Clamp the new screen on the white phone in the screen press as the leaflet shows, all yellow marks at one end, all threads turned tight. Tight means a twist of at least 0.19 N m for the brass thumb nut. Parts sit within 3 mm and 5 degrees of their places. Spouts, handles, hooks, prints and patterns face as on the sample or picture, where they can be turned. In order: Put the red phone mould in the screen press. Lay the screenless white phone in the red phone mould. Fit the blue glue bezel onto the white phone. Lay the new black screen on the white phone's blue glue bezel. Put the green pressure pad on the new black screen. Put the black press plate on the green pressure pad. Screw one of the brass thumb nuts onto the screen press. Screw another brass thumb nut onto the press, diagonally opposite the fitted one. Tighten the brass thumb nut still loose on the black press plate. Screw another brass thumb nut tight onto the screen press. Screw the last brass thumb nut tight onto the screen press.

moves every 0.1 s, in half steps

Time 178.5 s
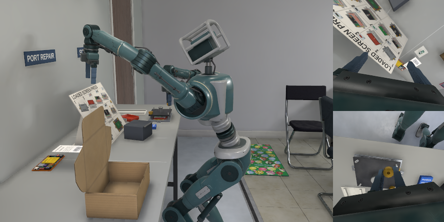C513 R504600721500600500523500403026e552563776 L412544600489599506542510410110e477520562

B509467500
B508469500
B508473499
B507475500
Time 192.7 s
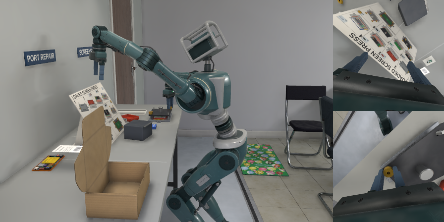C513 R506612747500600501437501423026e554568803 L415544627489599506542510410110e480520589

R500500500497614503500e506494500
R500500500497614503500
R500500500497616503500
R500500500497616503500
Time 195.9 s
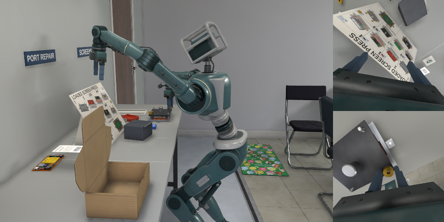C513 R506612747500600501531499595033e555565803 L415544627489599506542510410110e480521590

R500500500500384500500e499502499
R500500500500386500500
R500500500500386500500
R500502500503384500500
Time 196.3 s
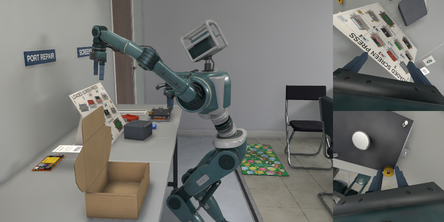C513 R507612747500600500449500586033e555566803 L415544627489599506542510410110e480520588

R500500500503386500500e499500499
R500500500501386499500
R500500500501386499500
R500500500501384499500
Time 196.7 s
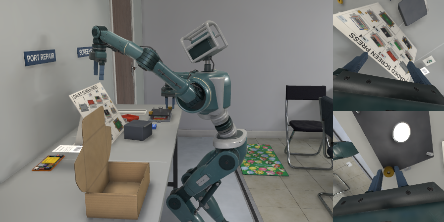C513 R506612747500600501402500520033e555567803 L415544627489599506542510410110e480520589

R500500500500386500500
R500500500500386500500e501500501
R500500500501384499500
R500500500503386500500
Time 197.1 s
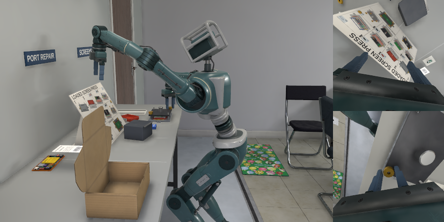C513 R506612747500600500413500450033e555567803 L415544627489599506542510410110e480520589

R500500500501384499500
R500500500501386499500e500500500 Le501500501
R500500500501386499500
R500500500500386500500
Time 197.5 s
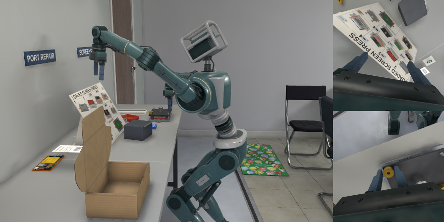C513 R506612747500600501489501401033e555568803 L415544627489599506542510410110e480520589

R500500500500384500500
R500500500503392500500
R500500500503426500500e497496500
R500500500500460500500
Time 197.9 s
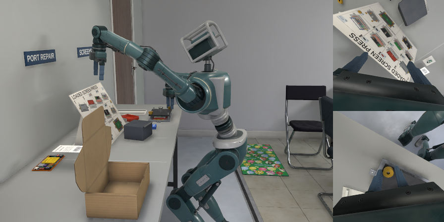C513 R506612747500600501558501419033e555569803 L415544627489599506542510410110e480520589

R500500500500486500500
hold
R500500500
R500500500500500500486
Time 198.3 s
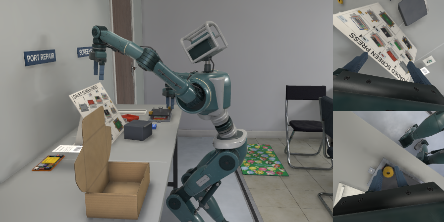C513 R506612747500600501563501422033e555569803 L415544627489599506542510410110e480520589

hold
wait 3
R500500500500500500492
hold
hold
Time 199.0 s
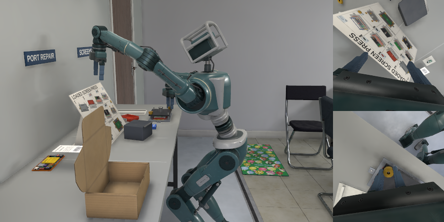C513 R506612747499600501563501423026e555569803 L415544627489599506542510410110e480520589

R500500500499546499500
R500500500497594500500
R500500500497614500500
R500500500497614500500
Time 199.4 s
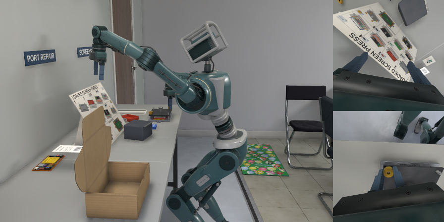C513 R506612747500600501515501401026e554569803 L415544627489599506542510410110e480520589

R500500500497616500500e503494503
R500500500497614503500
R500500500497616503500
R500500500497616503500
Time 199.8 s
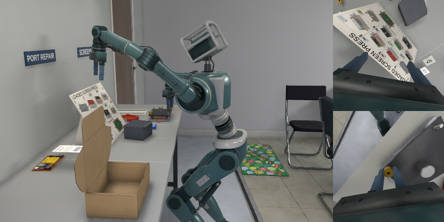C513 R506612747501600501429501429025e554568803 L415544627489599506542510410110e480520589

R500500500497616503500e507494501
R500500500497616503500
R500500500497616503500
R500500500500616503500
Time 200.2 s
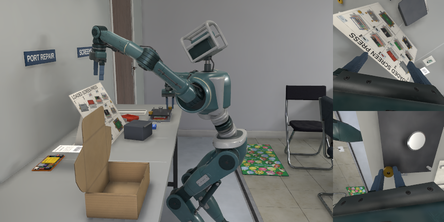C513 R506613747501600500400501496025e555567803 L415544627489599506542510410110e480520589

R500500500500612503500e503492500
R500500500500614503500
R500500500500616503500
R500500500500614503500
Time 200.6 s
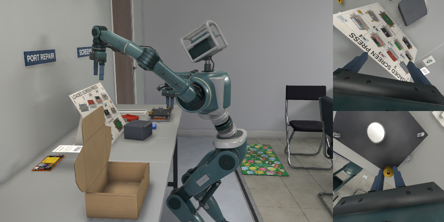C513 R506613747501600500437500578025e555566803 L415544627489599506542510410110e480520589

R500500500500614503500e503496500
R500500500500616503500
R500500500500614503500
R500500500500614503500e506492503
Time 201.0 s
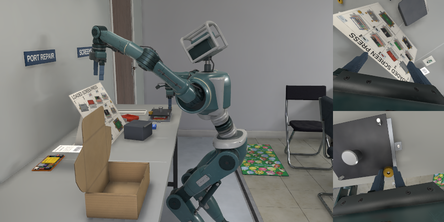C513 R506613747501600500515500599025e555566803 L415544627489599506542510410110e480520589

R500500500500614503500
R501500499499616501500
R501500499499616501500
R501500499497616503500
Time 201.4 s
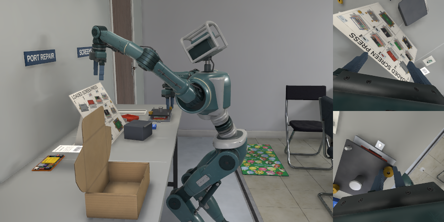C513 R506613747501600501577499563025e555565803 L415544627489599506542510410110e480520589

R500500500499616504500e507492501
R500500500499608504500
R500500500500574503500
R500500500500538503510
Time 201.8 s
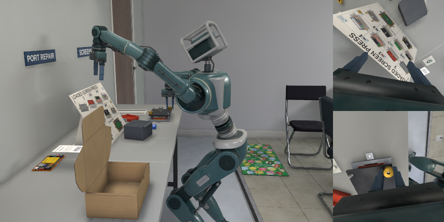C513 R506613747501600500600499496025e555564803 L415544627489599506542510410110e480520589

R500500500500514503508
R500500500500504503500
R500500500
R500500500501492501500
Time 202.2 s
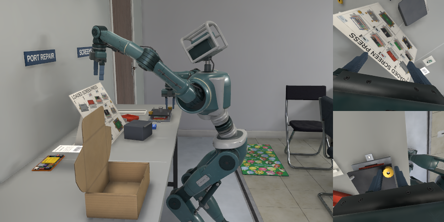C513 R506613747500600500600500490033e555564803 L415544627489599506542510410110e480520589

R500500500500454500500
R500500500500412500500
R500500500500390500500
R500500500503386500500e501496501
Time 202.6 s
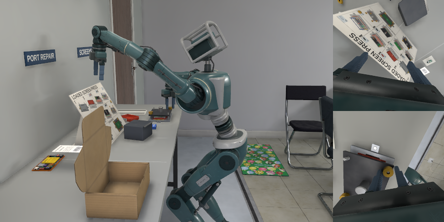C513 R506613747500600500586500550033e556565803 L415544627489599506542510410110e480520589

R500500500503386500500
R500500500501384499500
R500500500501386499500
R500500500501386499500
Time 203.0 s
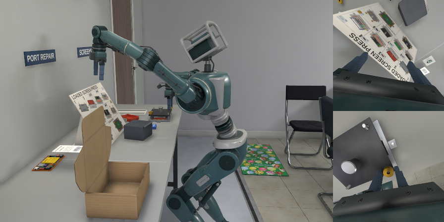C513 R506613747500600501520499598033e555565803 L415544627489599506542510410110e480520589

R500500500500384500500
R500500500500386500500e503498500
R500500500501386501500
R500500500503386500500
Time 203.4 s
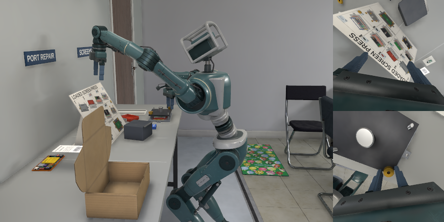C513 R506613747499600500441499581033e555566803 L415544627489599506542510410110e480520589

R500500500501386499500
R500500500501384499500
R500500500501384499500e501498501
R500500500501384499500
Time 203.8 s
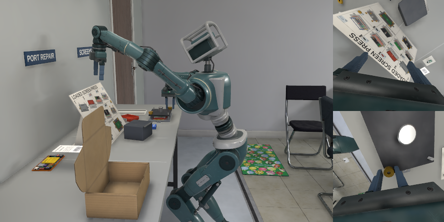C513 R506613747500600501400500510033e555567803 L415544627489599506542510410110e480520589

R500500500500386500500
R500500500500386500500
R500500500503384500500
R500500500503384500500
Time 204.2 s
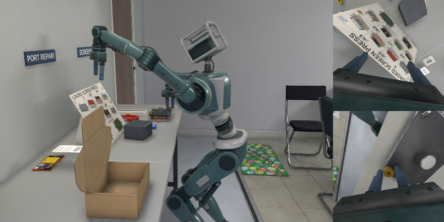C513 R507613747500600501426500433033e555568803 L415544627489599506542510410110e480520589

R500500500501386499500e500498500
R500500500501386499500
R500500500501384499500
R500500500501384499500
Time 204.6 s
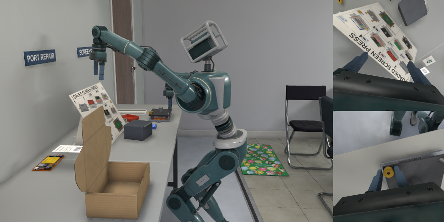C513 R507613747500600501500501400033e555568803 L415544627489599506542510410110e480520589

R500500500500384500500
R500500500500392500500e500498500
R500500500503426500500
R500500500503460500500
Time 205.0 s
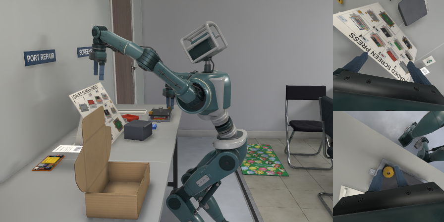C513 R506613747500600501561501421033e555568803 L415544627489599506542510410110e480520589

R500500500500486500500
hold
hold
R500500500500500500486
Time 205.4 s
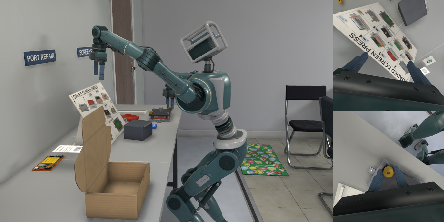C513 R506613747500600500563500423032e555569803 L415544627489599506542510410110e480520589

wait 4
R500500500500500500492
hold
hold
R500500500500546500500
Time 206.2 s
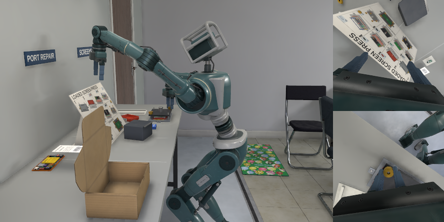C513 R506613747500600500561501421025e555569803 L415544627489599506542510410110e480520589

R500500500499594501500
R500500500499614501500
R500500500497614500500
R500500500497614500500e501494501
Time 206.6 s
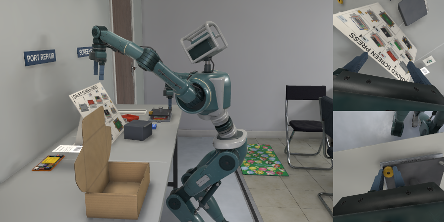C513 R506613747500600501485501401025e554569803 L415544627489599506542510410110e480520589

R500500500497616503500
R500500500497616503500
R500500500497616503500
R500500500497616503500e508494500
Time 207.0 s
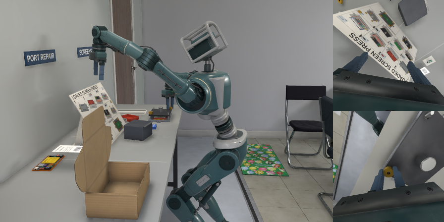C513 R506613747501600501416501445025e554568803 L415544627489599506542510410110e480520589

R500500500497614503500
R500500500497616503500
R500500500499616504500
R500500500499616504500e509492503
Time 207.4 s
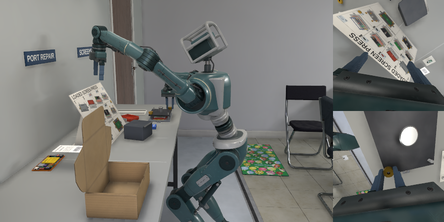C513 R506613747501600501401501515025e554567803 L415544627489599506542510410110e480520589

R500500500499616504500
R500500500500614503500
R500500500500616503500
R500500500500500500490
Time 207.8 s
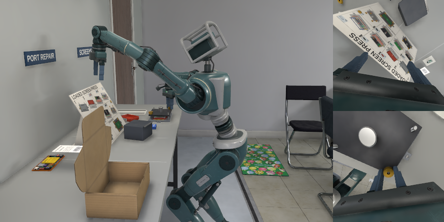C513 R506613747501600500446500584028e555566803 L415544627489599506542510410110e480520589

R500500500500454500490
hold
hold
hold
R500500500500502500500
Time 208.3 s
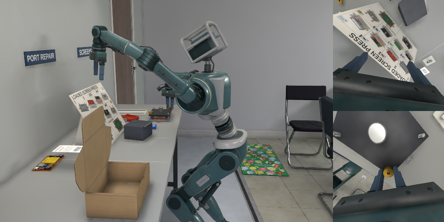C513 R506613747501600500428500570027e555567803 L415544627489599506542510410110e480520589

R500500500500510500500
R500500500500520500500
R500500500500524500500
R500500500500524500500
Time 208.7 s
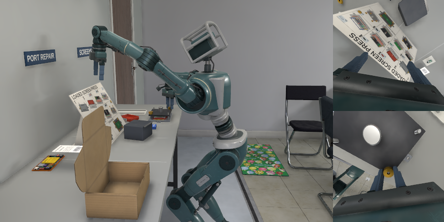C513 R506613747501600500438500578027e554567803 L415544627489599506542510410110e480520589

R500500500500524500500
R500500500500526500500
R500500500500526500500e501494501
R500500500500524500500 Le500500500
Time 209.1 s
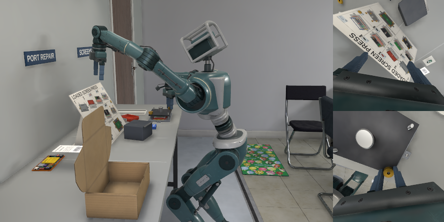C513 R506613747501600500451500587027e554566803 L415544627489599506542510410110e480520589

R500500500500500500500
L500500500
hold
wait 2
R500500500500500500500
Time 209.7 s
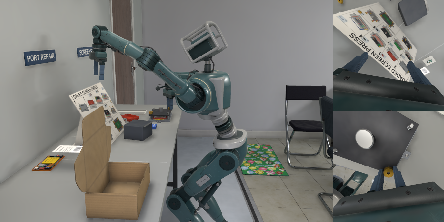C513 R506613747501600500450500587027e554567803 L415544627489599506542510410110e480520589

R500500500500506500500
R500500500500512500500
R500500500500510500500
hold
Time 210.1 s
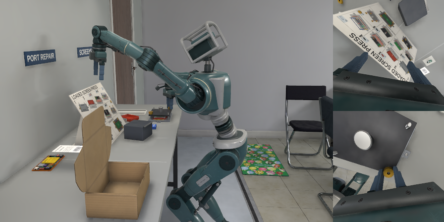C513 R506613747501600500454500589027e554567803 L415544627489599506542510410110e480520589

hold
R500500500500512500500
R500500500500518500500
R500500500500516500500
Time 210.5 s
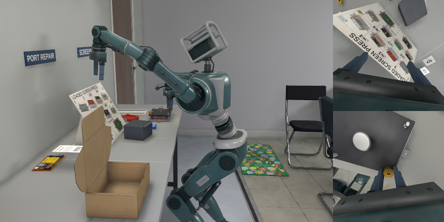C513 R506613747501600500458500591027e554567803 L415544627489599506542510410110e480520589

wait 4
R503500500
hold
hold
hold
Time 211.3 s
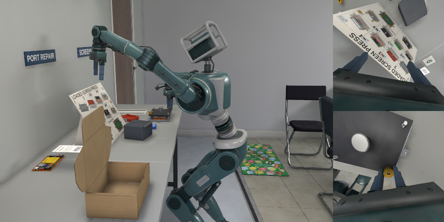C513 R506613747501600500461500592027e554567803 L415544627489599506542510410110e480520589

R503500500500512500500
R503500500500518500500
R501500499500516500500
R501500499
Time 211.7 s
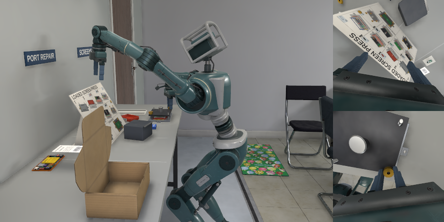C513 R506613747500600500468500595026e555567803 L415544627489599506542510410110e480520589

hold
hold
R501500499500502500512
hold
hold
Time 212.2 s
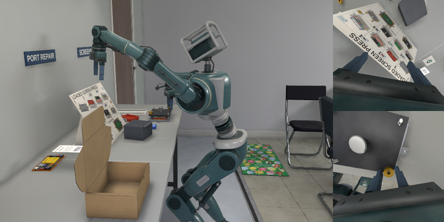C513 R506613746501600500469500595038e555567803 L415544627489599506542510410110e480520589

hold
hold
hold
R500486500
R500470500500494500500
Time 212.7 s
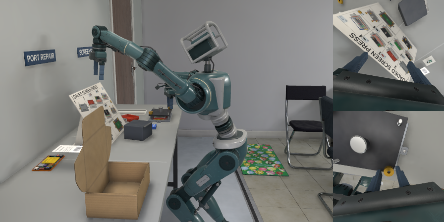C513 R506611746500600500469500595038e554567803 L415544627489599506542510410110e480520589

R497454497500472500500
R493446493500444500500e482476493
R484452485501426499500e472474492
R476464476501416499500
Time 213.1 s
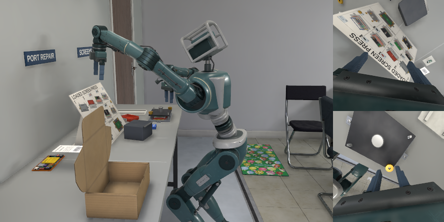C513 R504601744501600501432500574038e551562801 L415544627489599506542510410110e480520589

R471480472501412499500
R470488471500412500500
R471496469499412499500e460490484
R471500469499412499500e464482482
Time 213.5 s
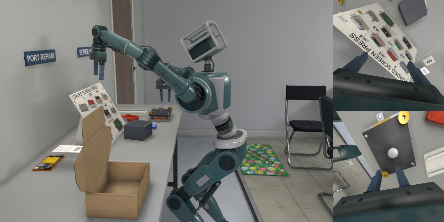C513 R498598738501600500402501518038e541561797 L415544627489599506542510410110e480520589

R471502472500412500500e464488479
R471502472500412500500
R473502473500412500500
R473502473499412501500e470498482
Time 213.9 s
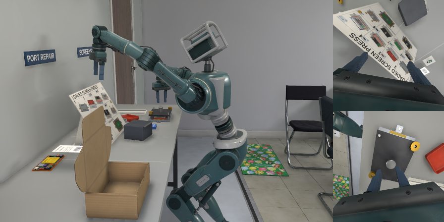C513 R492599732501600500411501455038e533560793 L415544627489599506542510410110e480520589

R473502473500414500500e473486482
R474502472500412500500e470486476
R473502471500412500500
R471502472500412500500
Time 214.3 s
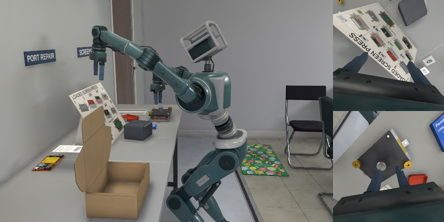C513 R486599726501600500455501411038e527558788 L415544627489599506542510410110e480520589

R471502472500412500500
R471504472500410500500
R468506469499410501500
R468510469499414501500
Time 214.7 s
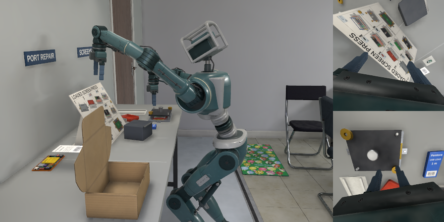C513 R480600720501600500511500401038e519561782 L415544627489599506542510410110e480520589

R471518469500414500500
R474528472501418501500
R481538482501430501500
R489542492499446501500
